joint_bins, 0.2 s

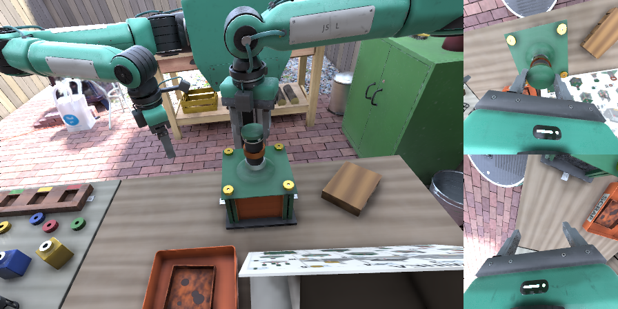R joints 105 58 -103 132 -84 85 135, 426 -232 1029, 0 0 -100, 88 48 0, 90. L joints 101 21 -91 110 101 -90 -112, 475 5 1079, 0 1 -100, 36 93 1, 54. Torso joints 655. Base. Camera 912 -6 1392, -75 -8 -65, 0 99 -12

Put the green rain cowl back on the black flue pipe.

128 128 128 128 128 128 128 209 126 128 127 128 125 130 128 103 128 128 128 128
